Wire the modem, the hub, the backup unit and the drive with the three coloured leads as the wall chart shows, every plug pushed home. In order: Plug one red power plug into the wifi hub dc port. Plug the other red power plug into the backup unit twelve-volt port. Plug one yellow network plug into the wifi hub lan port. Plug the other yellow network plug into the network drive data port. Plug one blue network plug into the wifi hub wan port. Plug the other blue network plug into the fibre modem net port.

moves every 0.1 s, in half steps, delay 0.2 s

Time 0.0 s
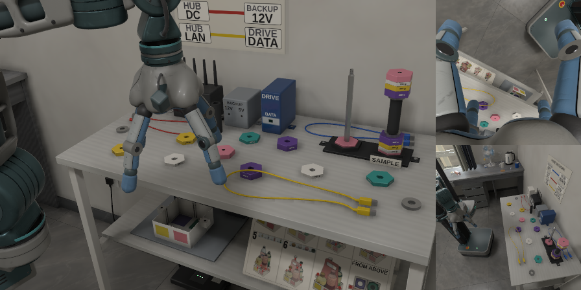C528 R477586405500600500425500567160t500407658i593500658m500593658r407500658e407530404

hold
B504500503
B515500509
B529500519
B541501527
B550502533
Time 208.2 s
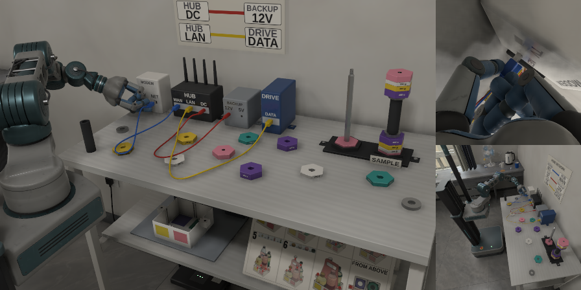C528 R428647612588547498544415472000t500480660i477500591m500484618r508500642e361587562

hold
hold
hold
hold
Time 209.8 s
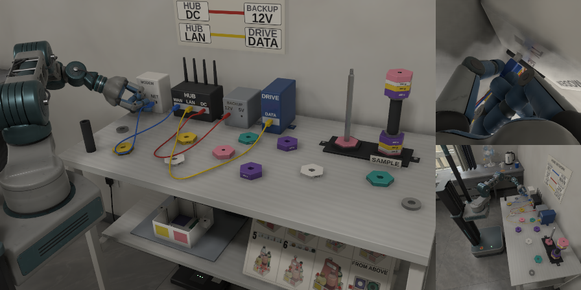C528 R428647612588547498544415472000t500480660i477500591m500484618r509500641e362587562

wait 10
R501500502
R499500498
R501498496
R501498494
R499500496
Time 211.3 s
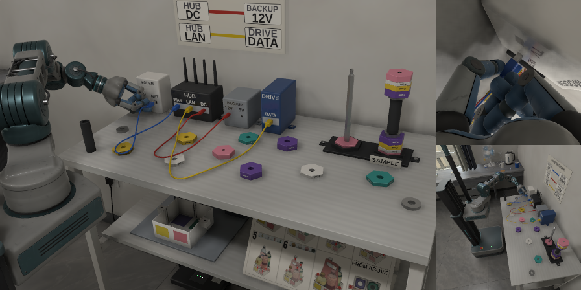C528 R428647612588547499544415472000t500480660i477500591m500483618r509500641e361586562

hold
hold
hold
hold
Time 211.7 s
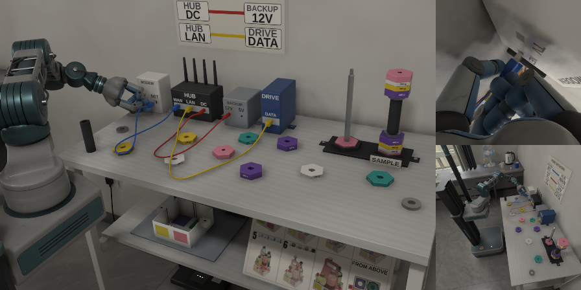C528 R428647611588547498544415471000t500480660i477500591m500483618r509500641e361585561

R501500502498500501500
hold
R503500503498500501500
R503500503
R505500505
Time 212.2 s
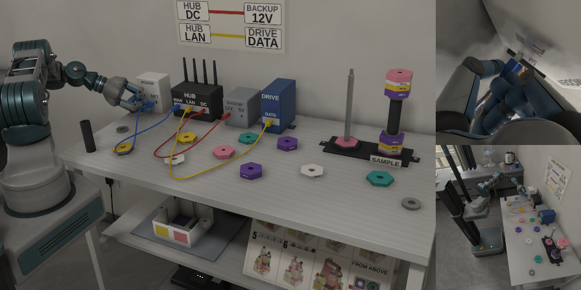C528 R428647611588547498545415472000t500480660i477500591m500483618r509500641e361585562

R505500505
R505500505
hold
hold
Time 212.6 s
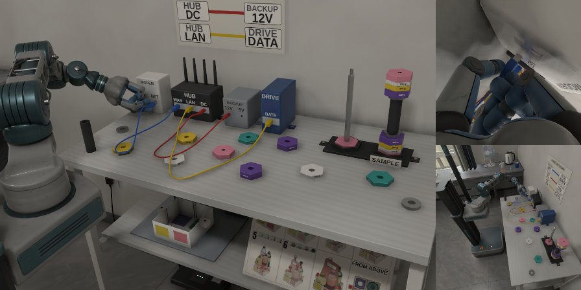C528 R429647612588548498545415473000t500480660i477500591m500483618r509500641e362587562

hold
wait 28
R505500505500498500500
R506500508500496500500
R506500508500494502500
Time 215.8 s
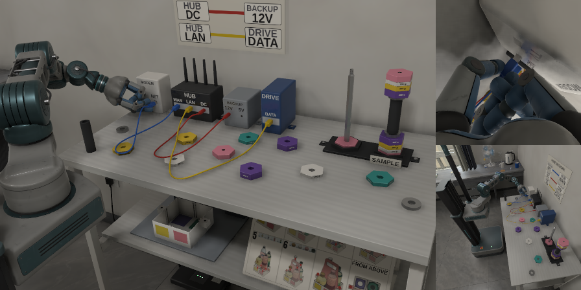C528 R429647612588548498545415473000t500480660i477500591m500483618r509500641e362587562

R506500508498492501500
R507500506498490501500
R504500507498488501500
R504500507498488501500
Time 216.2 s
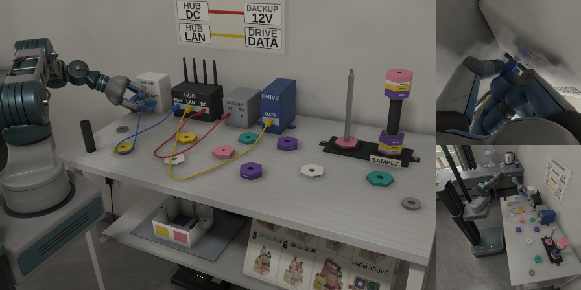C528 R429647613588548500547415476000t500480660i477500591m500483618r509500641e363584562

R504500507498490501500
R504500507500492502500
hold
hold
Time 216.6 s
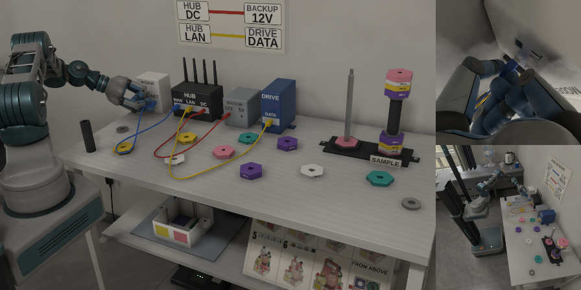C528 R430647613587549506549415482000t500480660i477500591m500483618r509500641e363579560

hold
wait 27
R506502510
R507502512
R509502513502500500500
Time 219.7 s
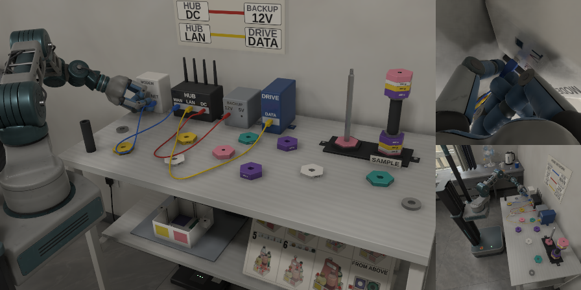C528 R430647613587550507550415482000t500480660i477500591m500483618r509500641e363577560

R511502515
R511502515
R509502513
hold
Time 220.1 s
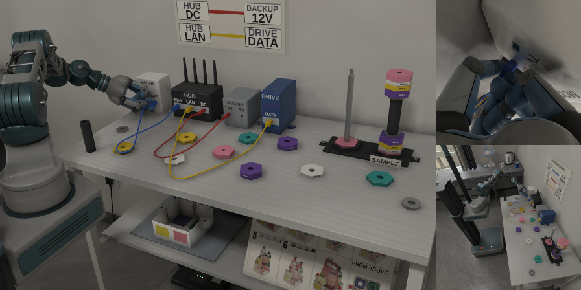C528 R430647614586550507550415482000t500480660i477500590m500483618r509500641e364578560

hold
R509502506
R505500503
R502500500500502498500
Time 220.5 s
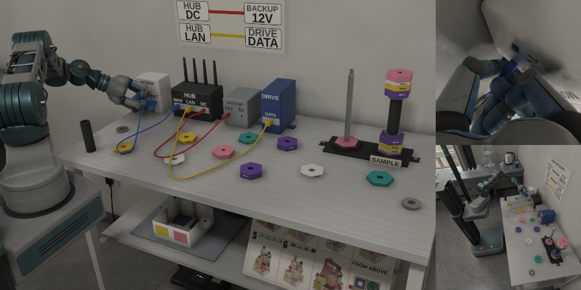C528 R430647615586550507550415482000t500480660i477500590m500483618r509500641e364579560

R499500498
hold
hold
R498498500
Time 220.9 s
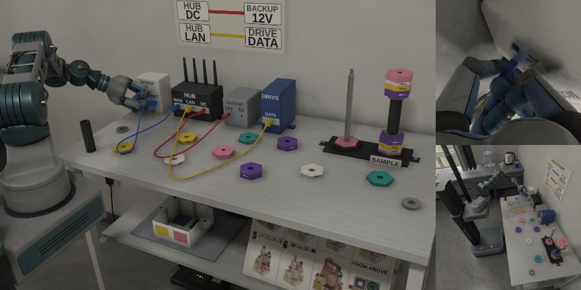C528 R430647614587549506550415481000t500480660i477500590m500483618r509500641e363579560

hold
R498500500500498500500t500486498m500493484r505500492
Rt500488497r506500492
Rt500488497r508500491
Rt500485498m500493484r510500488
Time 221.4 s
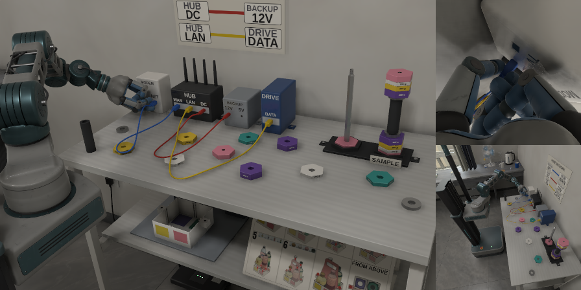C528 R430647614587549506549415482000t500479660i477500590m500483618r509500641e363579560

Rt500487500r506500492
R502498499t500493501m500493484r505500495
Rt500499501m500493484r504500496
Rt500502500
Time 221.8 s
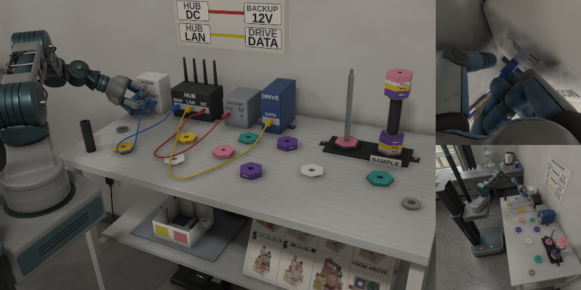C528 R430647614587549507550415482004t500461657i477500589m500483617r509500639e363578560

R502500500t500502500
hold
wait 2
R488498497
R475498494
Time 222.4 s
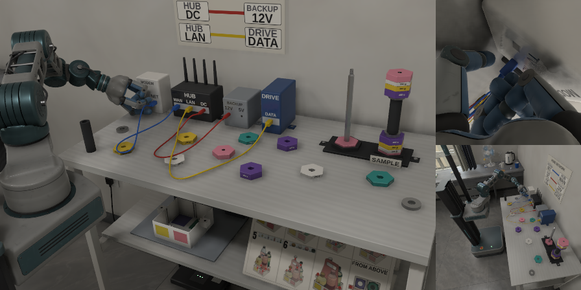C528 R430647614587549507550415482004t500461658i478500589m500483617r509500640e363578560

R463496493
R457492490
R454476479501502502500
R452456468503502507500e465450465
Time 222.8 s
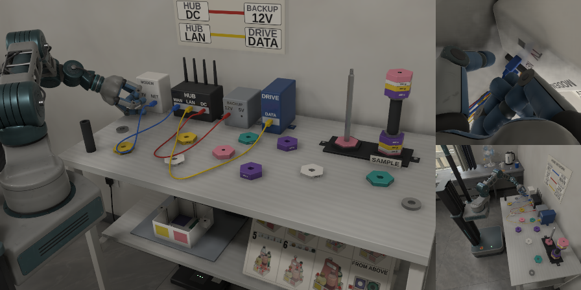C528 R424646613587549507550415482004t500461658i478500589m500483617r509500640e360578559

R452434458504504519500
R451420454505506532500
R454414450507508539500
R458420451507508541500
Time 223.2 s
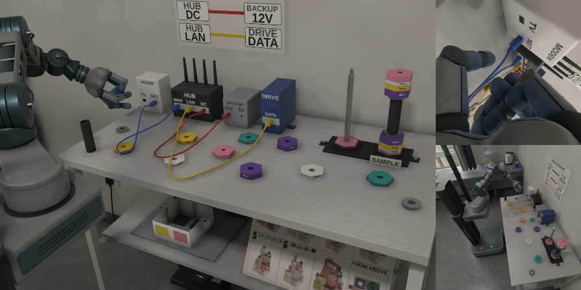C528 R412633604580560507560423478004t500461658i477500589m500483617r509500640e354560547

R472450469504506528500
R492482490
hold
hold
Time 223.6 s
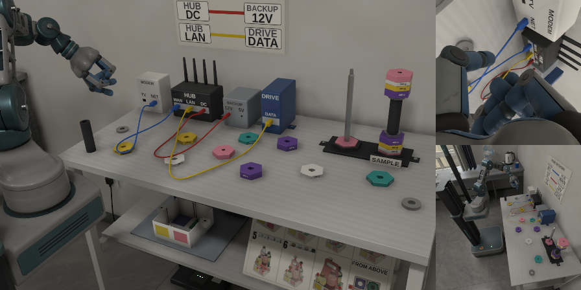C528 R406622597567574507573437474004t500461658i477500589m500483617r509500640e356547535

hold
hold
Rt500502500m500502507r485500511
Rm500511515
Rt500502500m500511514r485500509
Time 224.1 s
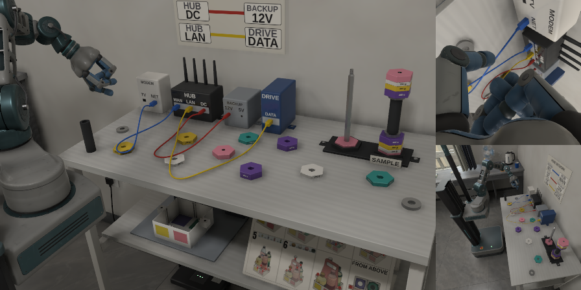C528 R406622598567574506573437474004t500461658i477500589m500483617r509500640e356547535

Rm500513514r486500506
Rm500514513r487500505
Rm500515512r487500504
Rm500516512r486500504
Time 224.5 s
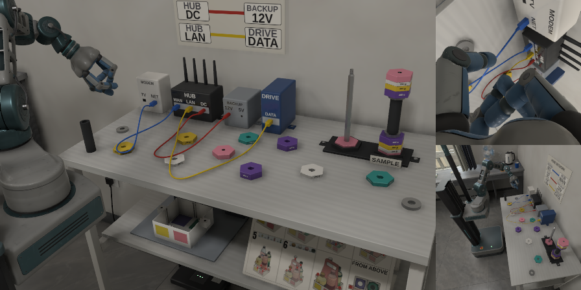C528 R406622598567574506573437474012t500463657i476500597m500494631r493500650e356547535

Rm500517510r486500503
Rm500517510r486500503
Rm500518508r486500502
Rm500517507r486500501
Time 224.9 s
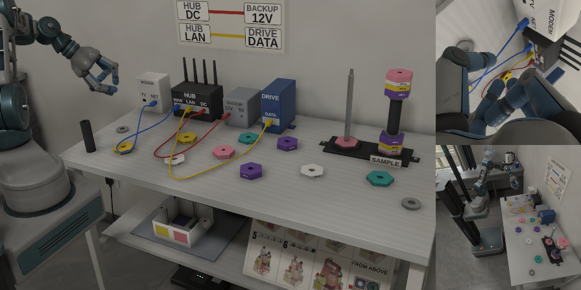C528 R406622598567574506573437474029t500463657i476500598m500511646r477500655e356547535

Rm500515506r490500501
R499500496498498501500t500502500i512500528m500508504r501500500
R490496471490490516500i548500556r504500500
R483492442484482533500i548500552
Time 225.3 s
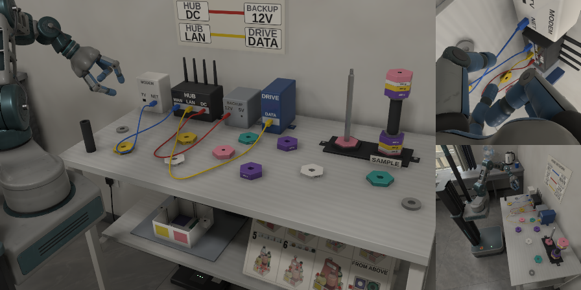C528 R406622598567574506573437474051t500463657i477500598m500533656r460500657e356547535

R478488427482478541500i542500532
R476490427482474543500i529500514
R476490428482472543500
R476490427484472543500
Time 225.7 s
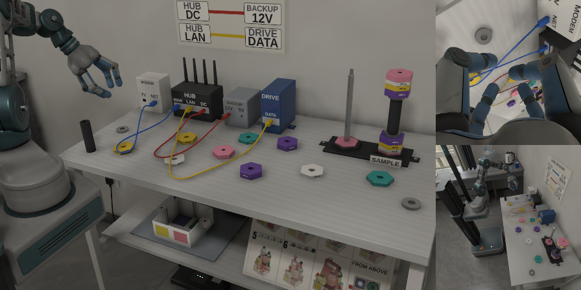C528 R403621587551586505586450488051t500465657i519500651m500535657r465500657e360538523

R478492427488474542500
R478496429490474541500
R477500433494478535500
R475508439495482528500
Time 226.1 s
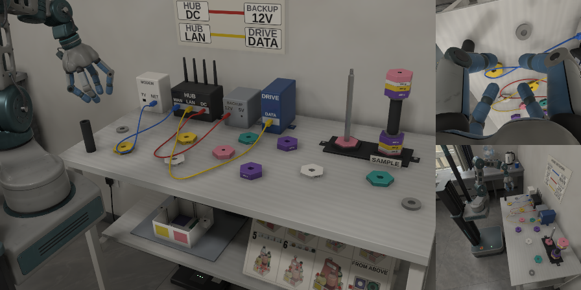C528 R397620572523597502597477512051t500465657i534500658m500535657r465500657e366531506

R475516443495488519500
R477522451497492514500
R487516470
hold
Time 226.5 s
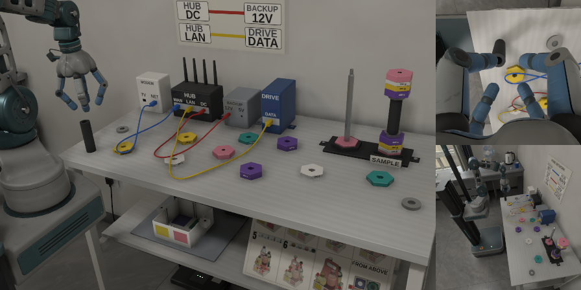C528 R391622558503600500596497526051t500465657i535500658m500535657r465500657e367530495

R500500500
hold
R500502500
R499518504
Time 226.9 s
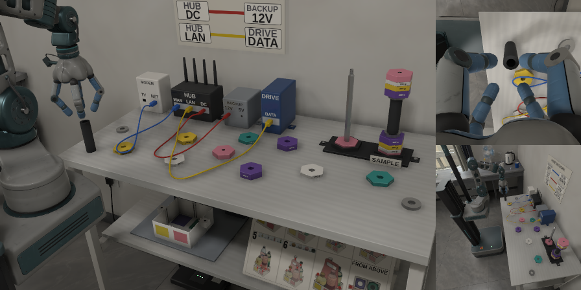C528 R389624554500600500596500528051t500465657i535500658m500535657r465500657e366530493

R501534506
R501540506
R499540504
R500538502
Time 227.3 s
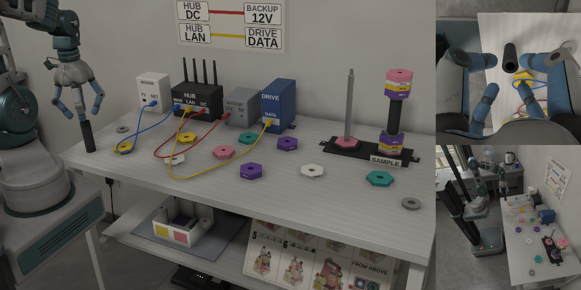C528 R389627555500600500596500528051t500465657i535500658m500535657r465500657e367530495

R500534500
R500528500
R500522500
hold
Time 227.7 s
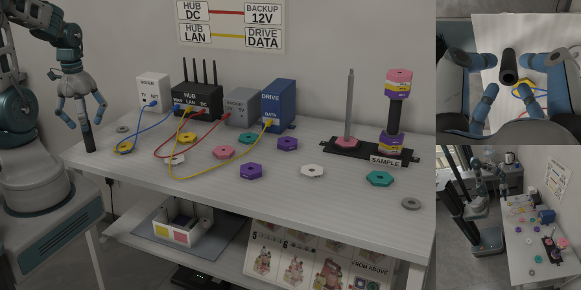C528 R389636556500600499596500528051t500465657i535500658m500535657r465500657e369530500

hold
R500500498
hold
Rt500506500i494500500m500495500r505500500
